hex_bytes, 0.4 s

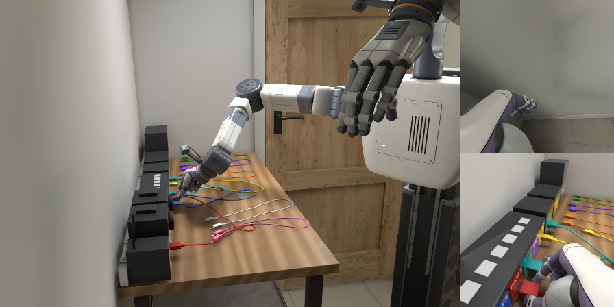R -189 510 1207, -56 82 -9, -18 -2 98, 6, tips 16 33 124, 15 62 125, 7 45 63, -10 43 56, -22 42 51. L 200 118 547, 0 100 0, 77 0 64, 96, tips 15 12 123, 21 -106 124, 4 -106 125, -13 -107 122, -28 -104 102. Base. Camera 551, -1 29 96, 100 2 0

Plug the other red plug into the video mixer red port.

81F7F4826800800800FFF800800800800800800800800800800800800800800800800800800800800800000800800800800800800800800800800800800800800800800800800
